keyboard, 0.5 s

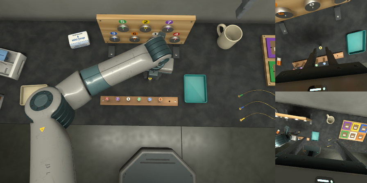R 329 471 300, 0 100 0, 100 0 -1, 128. L 56 828 235, 0 100 0, 99 0 -11, 38. Camera 928, 0 98 20, 100 0 0

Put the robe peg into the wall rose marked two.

L> a1 f49
